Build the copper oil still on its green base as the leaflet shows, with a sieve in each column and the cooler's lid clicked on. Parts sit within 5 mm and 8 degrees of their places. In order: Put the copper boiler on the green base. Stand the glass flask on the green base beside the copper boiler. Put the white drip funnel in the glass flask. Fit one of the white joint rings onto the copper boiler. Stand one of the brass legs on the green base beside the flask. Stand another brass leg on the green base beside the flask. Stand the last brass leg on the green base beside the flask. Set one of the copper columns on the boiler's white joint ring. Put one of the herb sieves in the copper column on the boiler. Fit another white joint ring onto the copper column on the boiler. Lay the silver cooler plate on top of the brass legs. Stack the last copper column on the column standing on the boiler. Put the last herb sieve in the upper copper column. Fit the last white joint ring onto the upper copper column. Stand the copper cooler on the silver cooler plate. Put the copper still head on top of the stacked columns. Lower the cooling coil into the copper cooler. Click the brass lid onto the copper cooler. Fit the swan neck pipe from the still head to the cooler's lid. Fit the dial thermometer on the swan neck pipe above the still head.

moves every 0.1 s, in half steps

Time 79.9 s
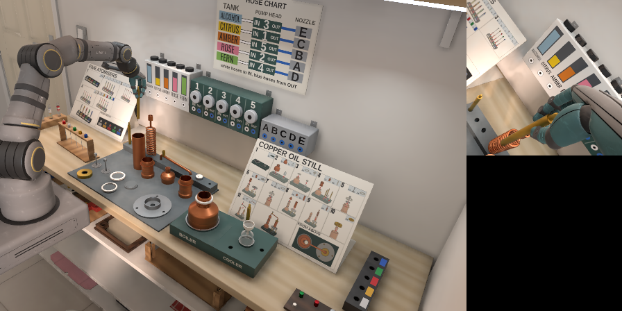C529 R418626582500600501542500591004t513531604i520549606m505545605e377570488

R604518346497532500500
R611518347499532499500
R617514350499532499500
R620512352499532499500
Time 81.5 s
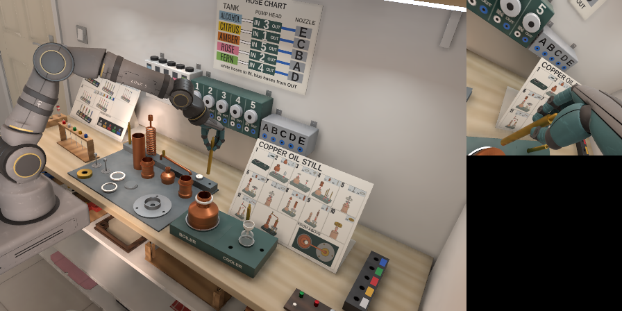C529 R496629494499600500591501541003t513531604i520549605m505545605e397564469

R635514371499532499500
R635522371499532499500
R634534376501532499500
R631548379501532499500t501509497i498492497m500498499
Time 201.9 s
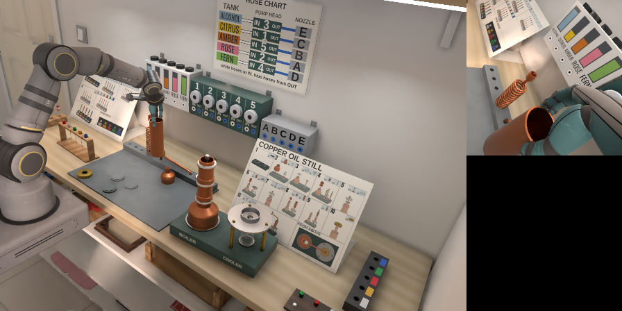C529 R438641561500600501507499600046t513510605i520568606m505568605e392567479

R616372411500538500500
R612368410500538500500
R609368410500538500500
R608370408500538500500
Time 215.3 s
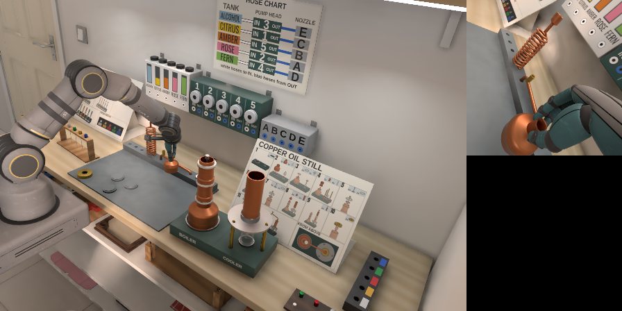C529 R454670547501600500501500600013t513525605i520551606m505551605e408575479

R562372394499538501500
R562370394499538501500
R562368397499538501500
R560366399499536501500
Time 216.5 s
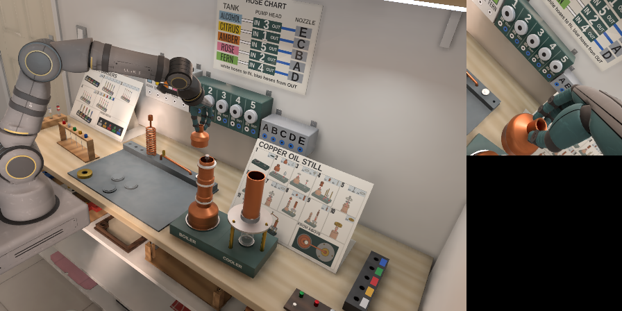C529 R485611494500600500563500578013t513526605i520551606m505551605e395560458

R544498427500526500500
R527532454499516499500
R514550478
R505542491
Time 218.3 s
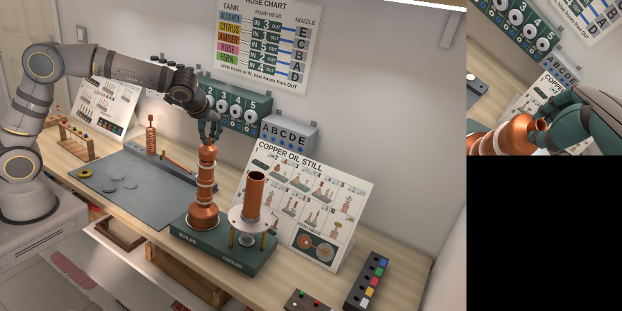C529 R491617485500600500572500570013t513526605i520551606m505551605e397561458

R501508501
R501510501
R501510501
R499510501
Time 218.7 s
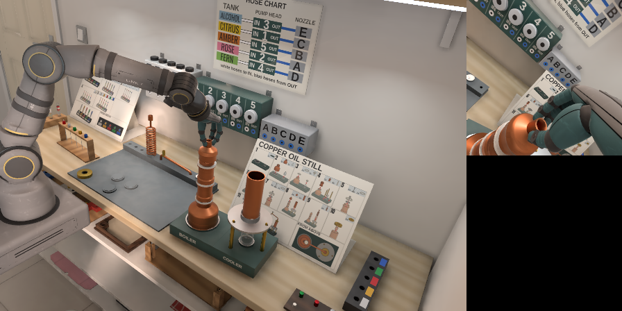C529 R491619485500600502572499570013t513526605i520551606m505551605e397561458

R499510501
R499510501
R500510500
R500510500
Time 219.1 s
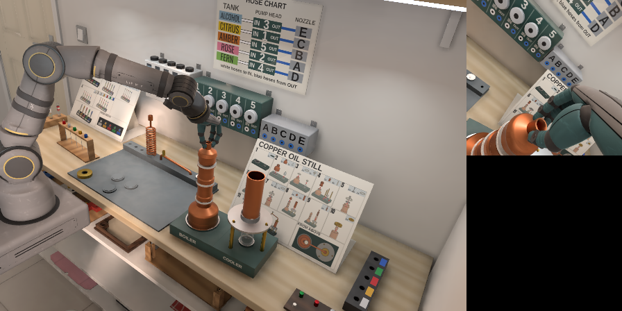C529 R491620485500600502572499570013t513526605i520551606m505551605e397561458

R500510500
R500510500
hold
Rt501513496
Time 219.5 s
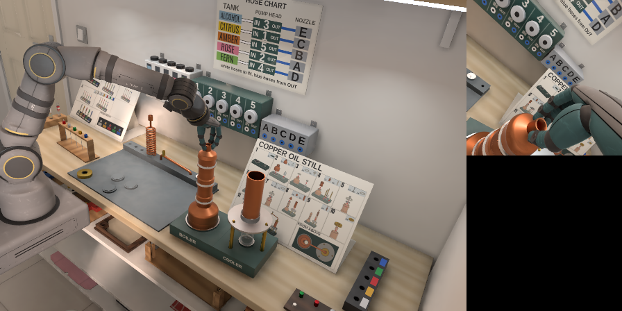C529 R491622485500600502572499570014t512525605i520551606m505551605e398561458

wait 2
Rt500507498i499495498m500497499
Rt501500500i500499500m500499500
Rt500499500i500501500m500501500
Rt500499500i500502500m500502500
R500502500t500498500i500502500m500503500
Rt500497500i500503500m500503500
Rt500493500i499509500m500508500
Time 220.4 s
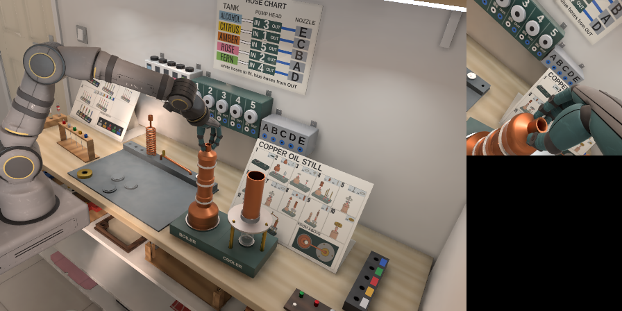C529 R491622485500600502572499570020t513522605i521554606m505554605e398561458

R501500501
Rt500496500
Ri500502499
hold
hold
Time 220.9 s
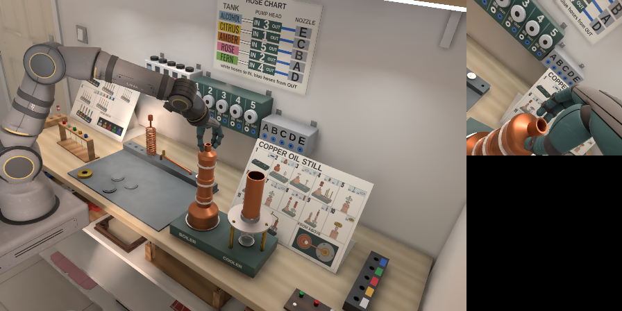C529 R491622485500600502572499570032t512517605i520562605m505561605e398561458

Rt500501500
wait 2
R499470504t500499500m501502500
R494444510
R483434528
R470448549
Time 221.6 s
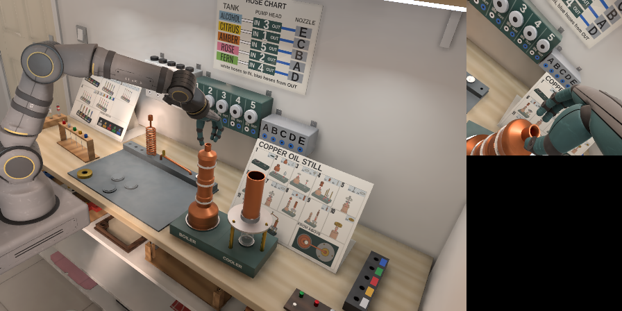C529 R490616486500600502572499570033t512517605i520562605m506562605e396560457

R452486578
R436522606
R421548628
R412556644
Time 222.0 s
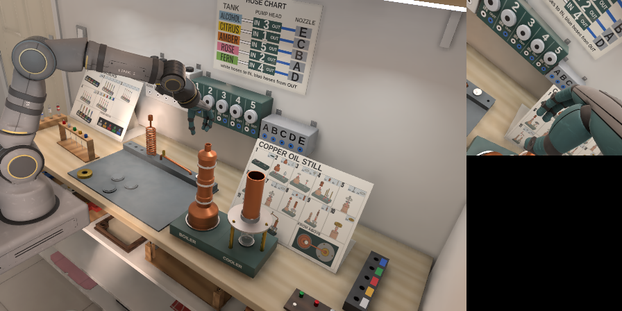C529 R482616501500600501572499569033t512517605i520562605m506563605e390559458

R406550654
R402540659
R401532660e479508545
R399530662499500501500e482512556
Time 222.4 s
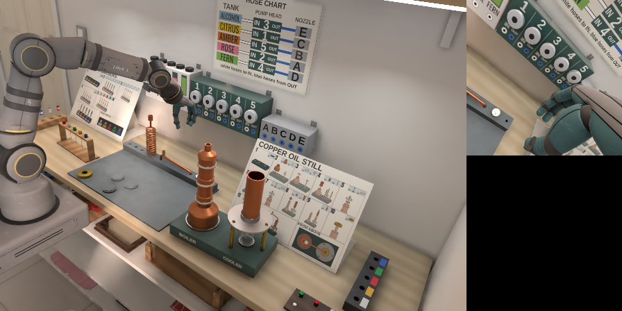C529 R467624525500600501572499569033t512517605i520562605m506563605e387559462

R401534660e483518568
R402542659e485526577
R402550659e481534588
R402552659
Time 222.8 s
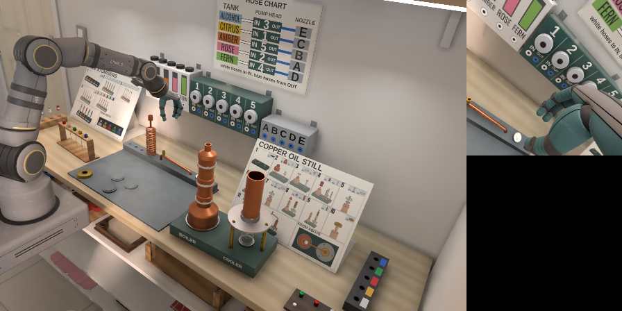C529 R451630551500600500572500569033t512517605i520562605m506563605e384562474

R402546659
R403538657
R404530653
R411526643
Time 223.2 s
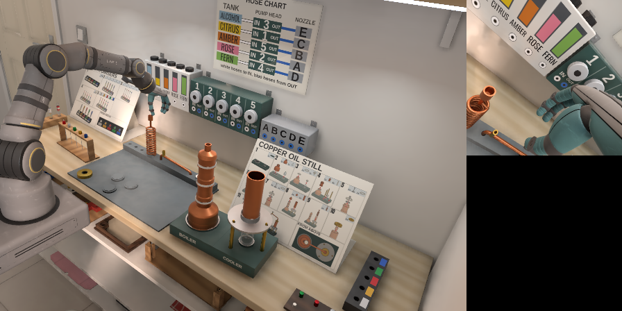C529 R436636576500600500572500569033t512517605i520562605m506563605e380571490

R427534612
R451542577500498500500
R474536541
R488522519
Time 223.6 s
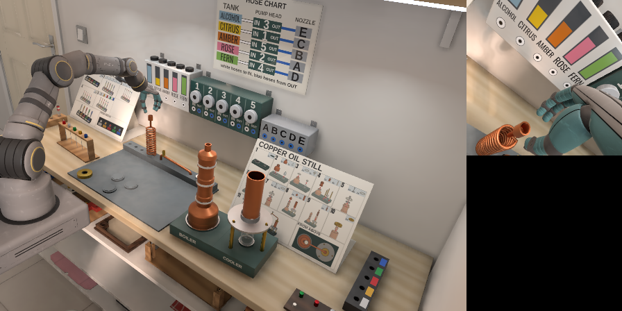C529 R427641590500600499572501569033t512517605i520562605m506563605e378582500

hold
hold
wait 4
R503498497
hold
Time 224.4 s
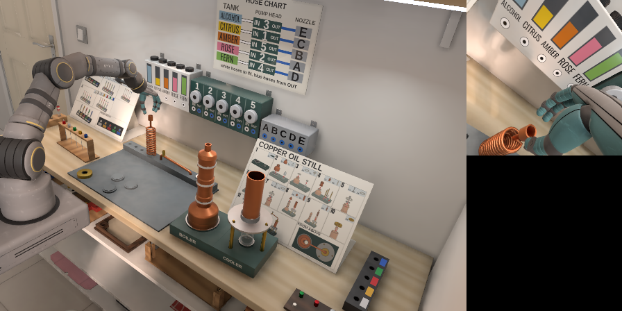C529 R426643592500600500572500570033t512517605i520562605m506563605e378583500

hold
hold
R504514498
R505528497501502499500
R505540497
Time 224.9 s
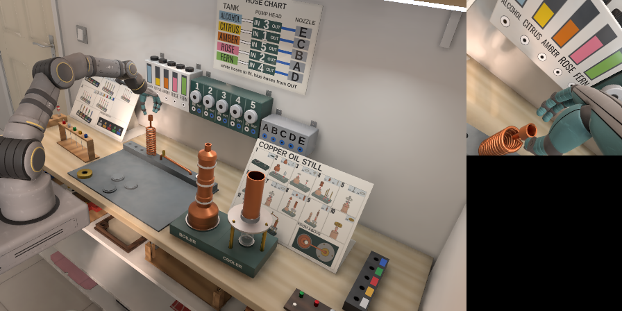C529 R426645591500600500572500570033t512517605i520562605m506563605e378583501

R504542498
R504530498
R501518499
hold
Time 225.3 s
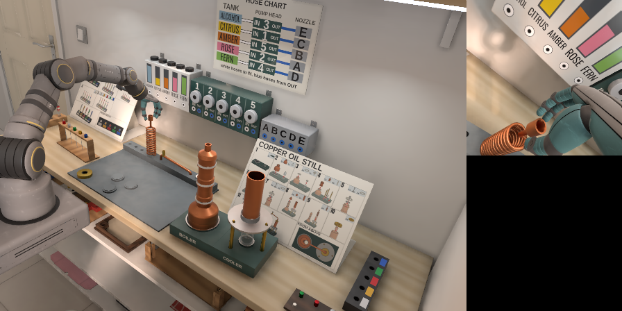C529 R426650591500600500572500569033t512517605i520562605m506563605e378584502

R501502499
hold
hold
Rt500507500i500496500m500494500
hold
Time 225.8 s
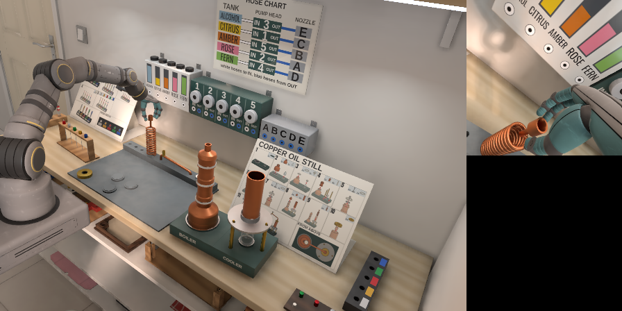C529 R426651591500600500572499569032t512517605i520561605m506562605e378584502

Rt500507499i500496500
Rt500506499i500496500m500494499
Rt500505500i500496500m500494500
Ri500496500
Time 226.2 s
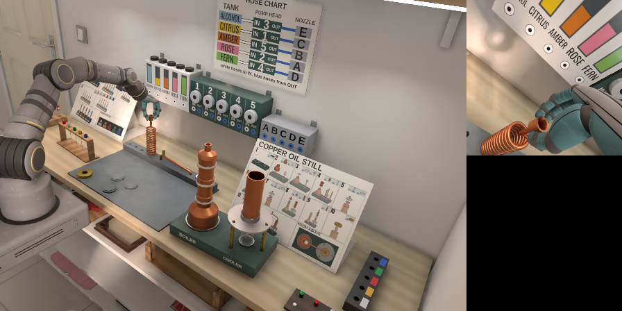C529 R426651591500600500572499569017t513525604i520556605m506554605e378584502

Rt500499500i500495500
Ri500495500m500501499
Rt500504499i500500499m499498499
Rt501511497i500499499m499496498
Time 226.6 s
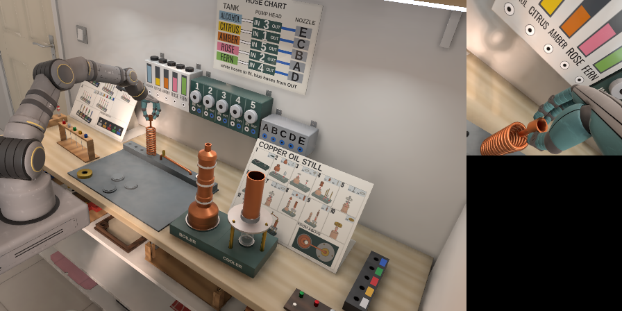C529 R426651591500600500572499569017t512524605i520552605m506553605e378584502

Rt501515497i499498499m499494499
Rt501511498m500495499
Rt501510497i499495498m500495498
Ri499494498
hold
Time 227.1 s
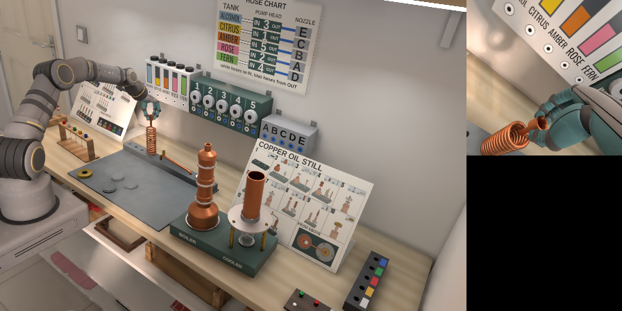C529 R426651591500600500572500569013t513527604i520554605m505551605e378584502

Rt500510497
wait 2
R501472499
R503446497
R504414493
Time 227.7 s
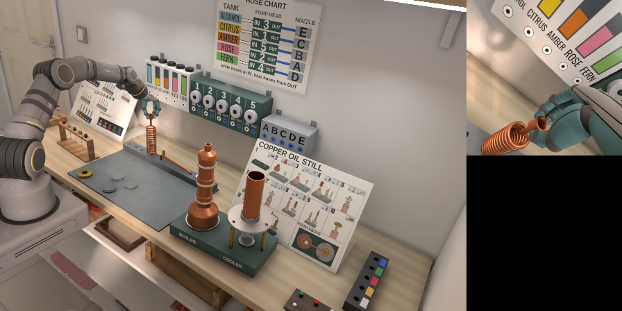C529 R426648591500600500572500569013t513527604i520554605m505551605e378584501

R512396481t501512497i499494499m500494498
R528386453t501513496i499493498m500493497
R548384422500498500500t501514496
R562386394
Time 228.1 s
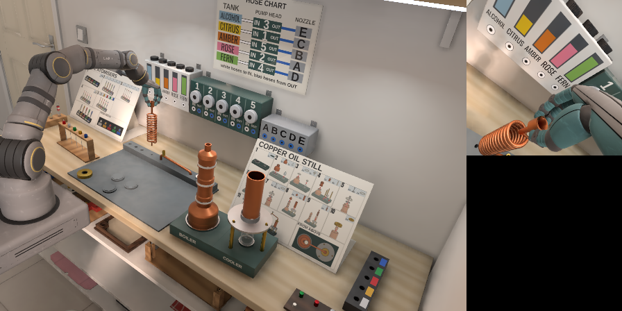C529 R430632586501600501572499569013t513527605i520553605m505551605e379576495

R571386378
R573382375499498501500
R573378375
R572376377499498501500
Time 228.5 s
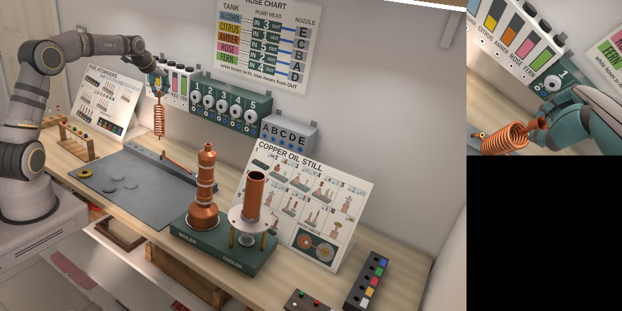C529 R441613567500600501571499570013t513527605i520553605m505551605e382565480

R572376377500498500500
R573378375
R573378375500498500500
R572380377
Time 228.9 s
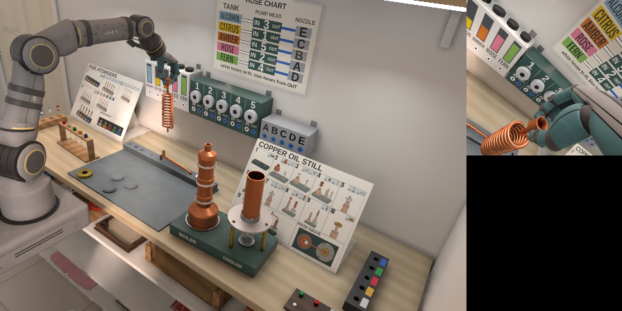C529 R452594548500600501570499571013t513527605i520553605m505551605e384560469

R568384384499496501500
R559400400
R545422422
R528450450
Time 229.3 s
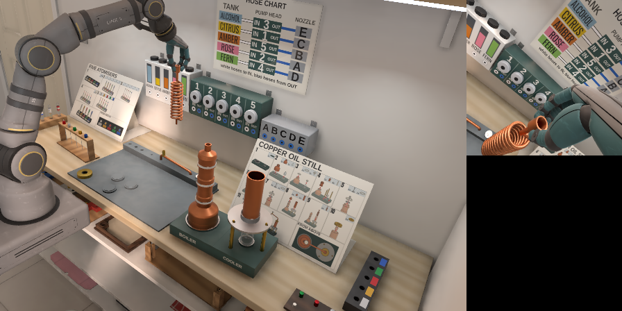C529 R462578531500600501569500572013t513527605i520553605m505551605e388560466

hold
hold
hold
hold
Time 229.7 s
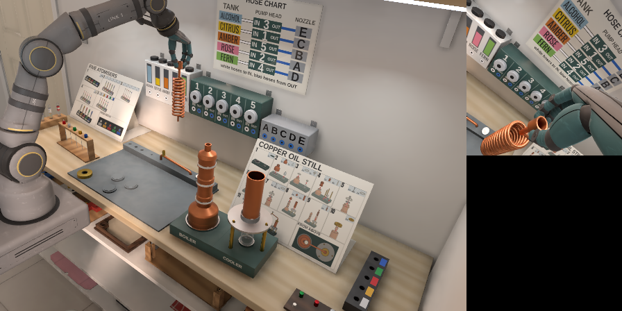C529 R463575528500600500569500572013t513527605i520553605m505551605e389560466

hold
hold
hold
R500500500
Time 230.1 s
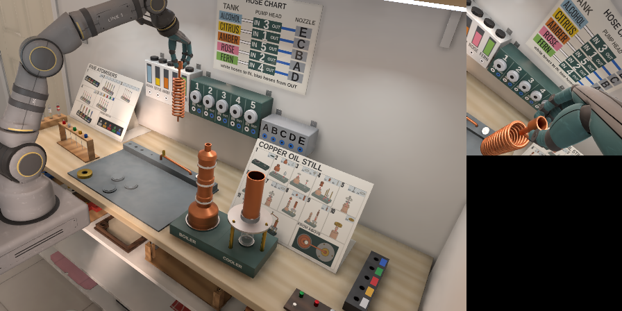C529 R464575528500600500569500572013t513527605i520553605m505551605e389560466

hold
hold
hold
B500497500
B501486500
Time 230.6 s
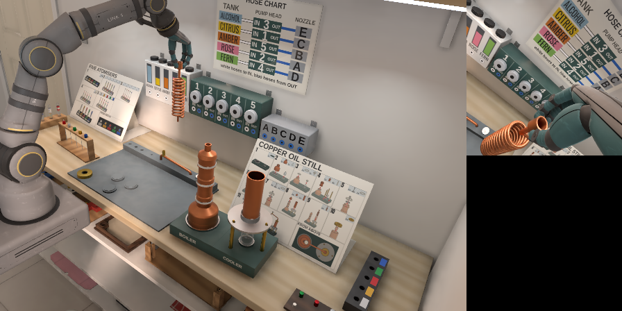C529 R463575528500600500569500572013t513527605i520553605m505551605e389560466

B503471499
B505458499
B505448499
B505442499
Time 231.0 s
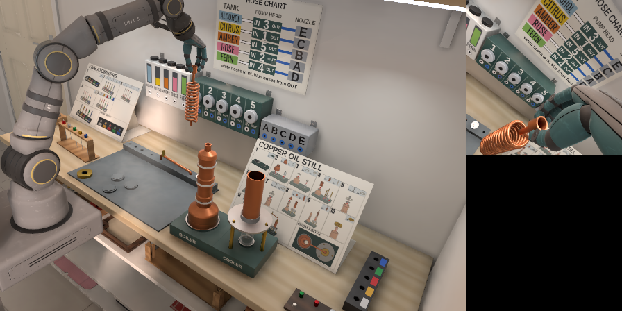C529 R478575519500600500569500572013t513527605i520553605m505551605e404560458

B506440498
B506444498
B505451499
B503462499
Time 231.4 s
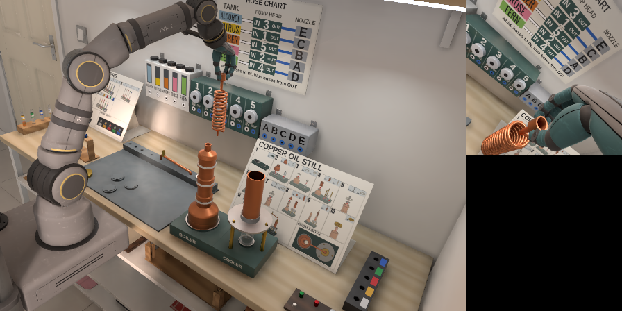C529 R500575506499600500570500572013t513527605i520553605m505551605e424560445

B502477500
hold
hold
hold
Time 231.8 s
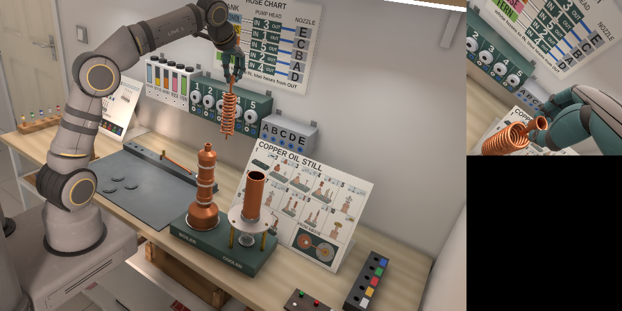C529 R504575504500600500570500572013t512527605i520553605m505551605e429560442

hold
hold
hold
hold
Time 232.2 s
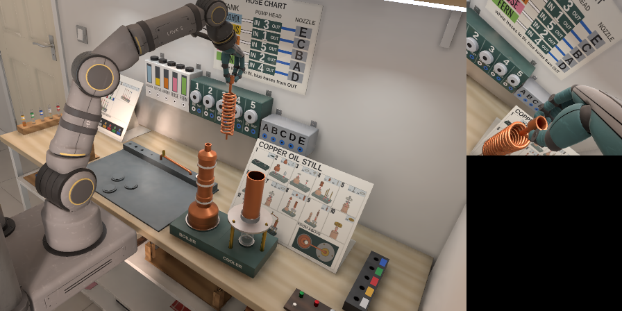C529 R504575504500600500570500572013t513527605i520553605m505551605e429560442

R514500475
R532500445
R555500407500498500500
R570498378
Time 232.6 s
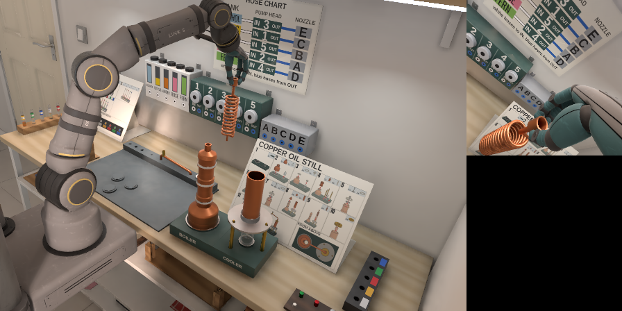C529 R507575499500600500570500572013t513527605i520553605m505551605e430560441

R581502358500496500500
R584504353
R579498361500496500500
R567494381
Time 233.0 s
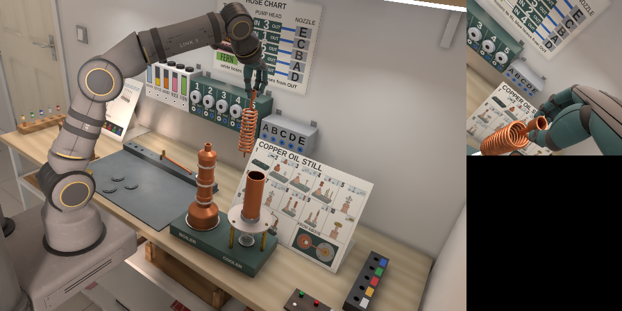C529 R520576475500600500568500573013t513527605i520553605m505551605e436561437

R549506410
R533524441
R516526469
hold
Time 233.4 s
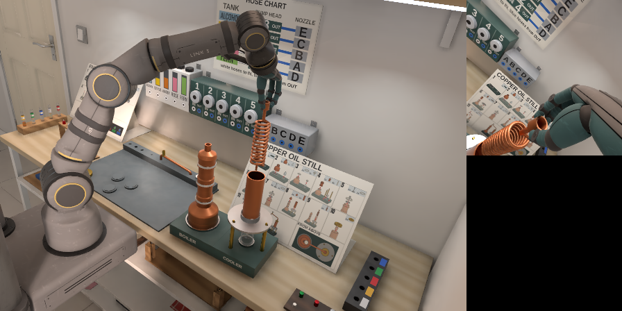C529 R527578463499600501568500574013t513527605i520553605m505551605e440563435

R503506497
hold
hold
R504518495
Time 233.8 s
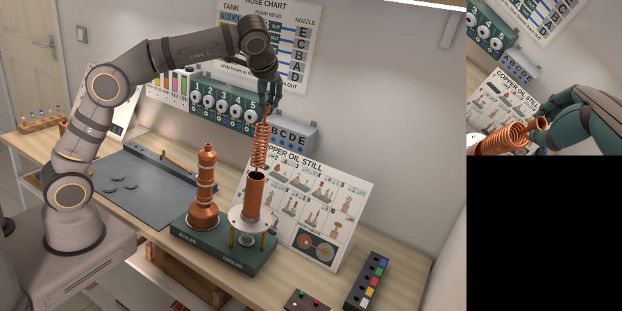C529 R527579463500600500568500574013t513527605i520553605m505551605e440562435

R508534494500498500500
R507532492
R505520497
hold
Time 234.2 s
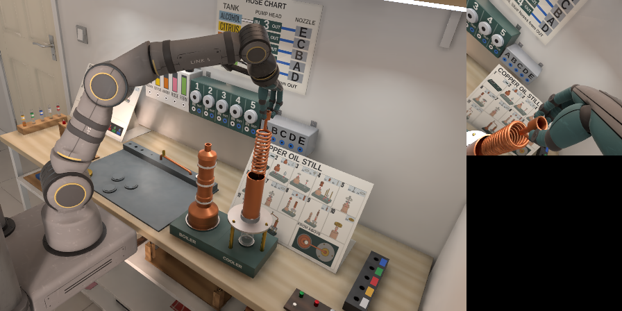C529 R528584462500600500567500574013t513527605i520553605m505551605e439562434

hold
Rt501513496m500492496
hold
hold
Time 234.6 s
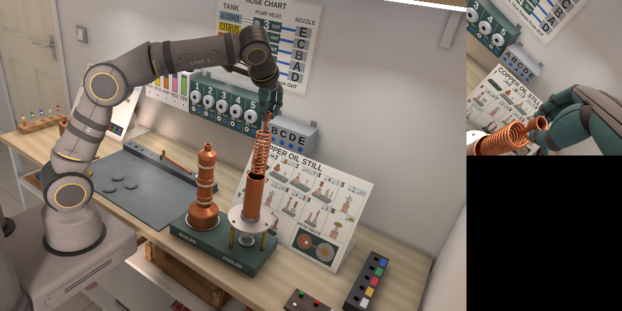C529 R528584462500600500567500574013t513527605i520553605m506551605e439562434

R498502499
R500506497500502500500
R500508497
R501510498
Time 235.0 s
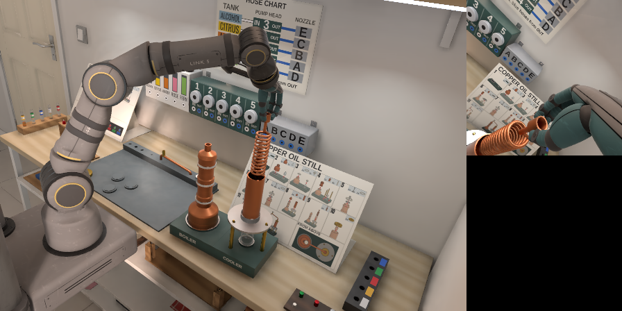C529 R528585461500600500567500574013t513527605i520553605m506551605e439562434

R500510500
R500510500
R500510500
R500510500
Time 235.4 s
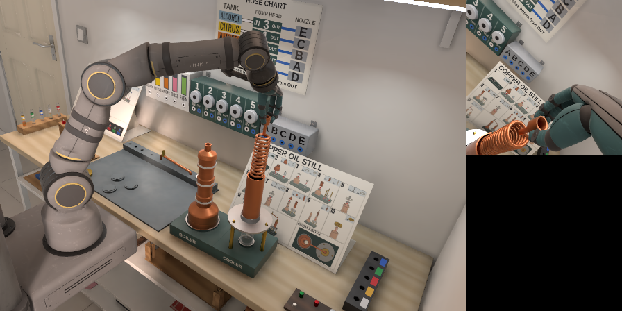C529 R528587461500600500568500574013t513527605i520553605m506551605e438561434

R500510500
R500510500
R500508500
hold
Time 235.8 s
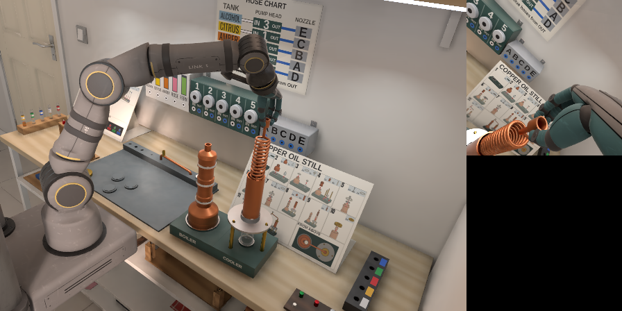C529 R528588461500600500568500574013t513527605i520553605m506551605e437561434

hold
hold
hold
R499518502
R499540502
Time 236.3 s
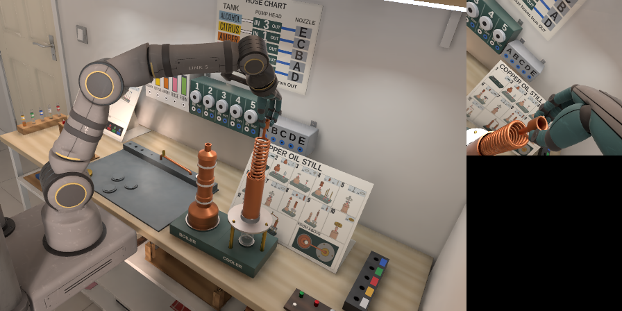C529 R528589461500600500568500574013t513527605i520553605m506551605e437561434

R499558504
R497566503
R497568503
R497570503
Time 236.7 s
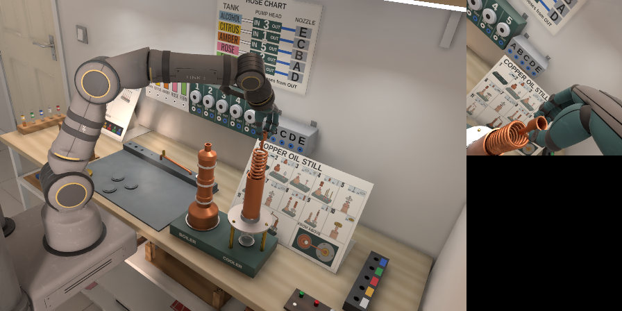C529 R528599462500600501568500574013t513527605i520553605m506551605e435560433

R499570502
R499570502
R499566502
R497560503
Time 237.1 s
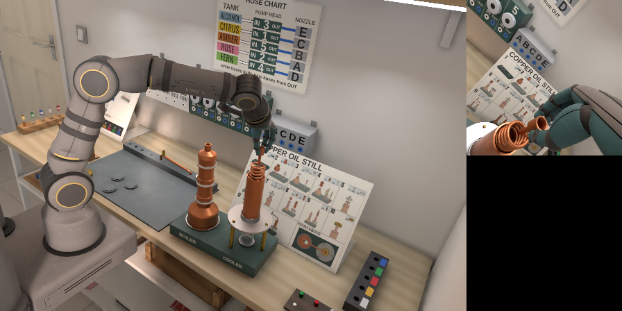C529 R528611462500600500568500574013t513527605i520553605m506551605e435560433

R499542502
R499524502
hold
hold
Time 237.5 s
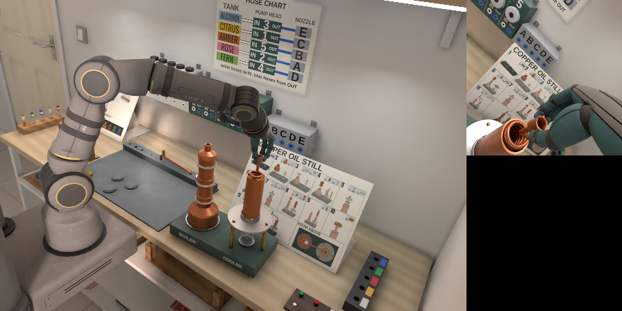C529 R527616462500600500568500574013t513527605i520553605m506551605e435560433

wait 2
R500500500
R500504500500498500500
R500508500
R500510500
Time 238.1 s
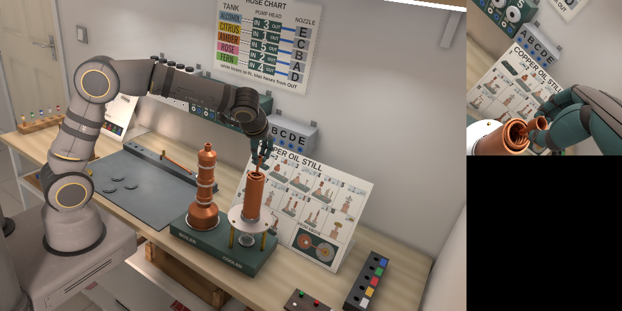C529 R527617462500600500567500574013t513527605i520553605m506551605e435560433

R502510501
R502510501
R500512500
R500512500
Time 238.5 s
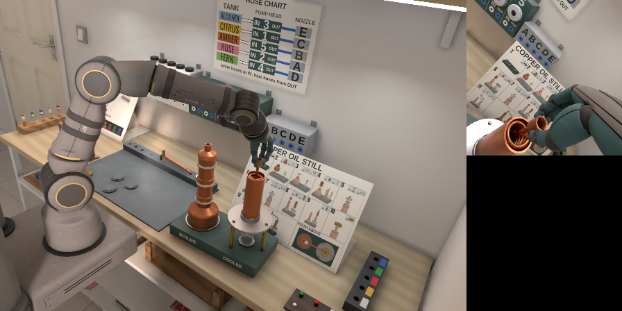C529 R527619462500600500567500574013t513527605i520553605m506551605e435560434

R500512500
R500512500
R500512500
R500512500
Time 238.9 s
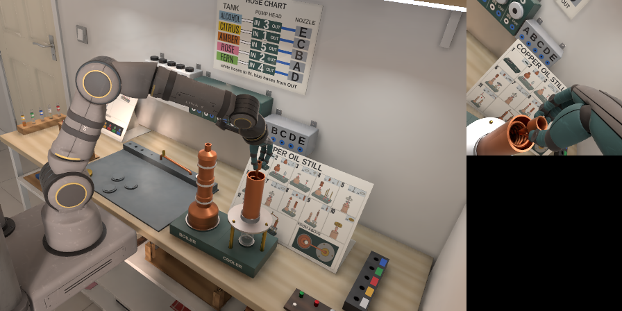C529 R527621462500600500567500574013t513527605i520553605m506551605e436560434

R502508501
hold
R502502501
hold
R500502500
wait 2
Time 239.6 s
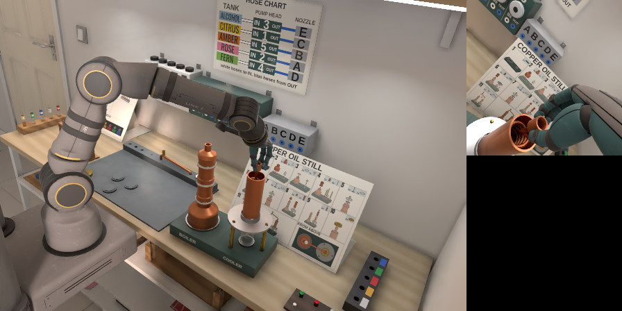C529 R527622462500600500567500574013t513527605i520553605m506551605e436560434

R502498501
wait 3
R500500500t501508498i499496499m500495498
Rt500501500i500499500m500499500
Rt500499500i500501500m500501500
Rt500499500i500502500m500502500
Rt500498500i500502500m500502500
